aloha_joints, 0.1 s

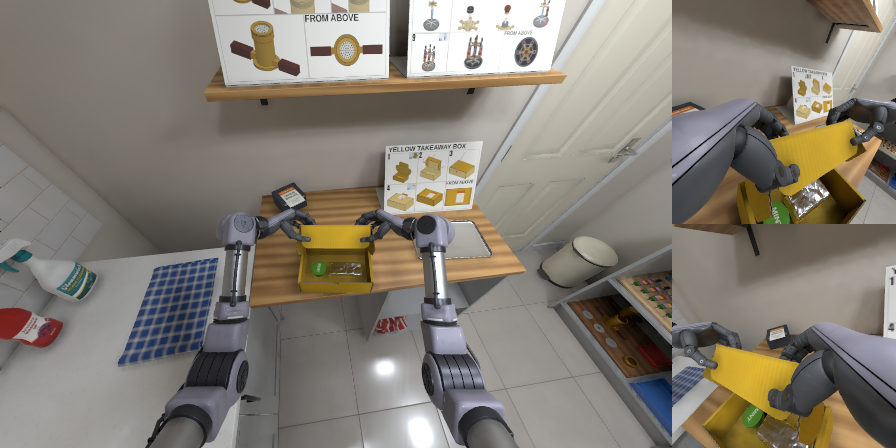R joints 41 0 76 52 -77 10, 669 -80 207, -14 78 -61, 97 24 8, 37, tips 16 24 124, 23 75 125, 5 76 125, -14 77 122, -34 73 109. L joints 41 1 76 52 -78 9, 670 85 208, -15 -77 -62, -97 25 -8, 35, tips 16 -24 123, 23 -74 125, 5 -75 125, -14 -78 122, -33 -72 110. Torso joints 652. Base. Head 0 50. Camera 237 0 766, 64 0 -77, 0 -100 0
[0.719, 0.017, 1.319, 0.916, -1.363, 0.166, 0.37, 0.016, -0.024, 0.123, 0.023, -0.074, 0.125, 0.005, -0.075, 0.125, -0.014, -0.078, 0.122, -0.033, -0.072, 0.110, 0.708, 0.005, 1.333, 0.903, -1.351, 0.176, 0.38, 0.016, 0.024, 0.124, 0.023, 0.075, 0.125, 0.005, 0.076, 0.125, -0.014, 0.077, 0.122, -0.034, 0.073, 0.109, 0.652, 0.000, 0.000, 0.000, 0.002, 0.873]

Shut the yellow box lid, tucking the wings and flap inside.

[0.727, 0.019, 1.285, 0.935, -1.378, 0.104, 0.17, 0.015, -0.031, 0.123, 0.022, -0.069, 0.124, 0.005, -0.072, 0.124, -0.014, -0.077, 0.122, -0.033, -0.070, 0.110, 0.716, 0.007, 1.302, 0.917, -1.369, 0.124, 0.18, 0.015, 0.031, 0.123, 0.023, 0.069, 0.124, 0.005, 0.073, 0.125, -0.014, 0.077, 0.122, -0.033, 0.071, 0.109, 0.652, 0.000, 0.000, 0.000, 0.002, 0.873]
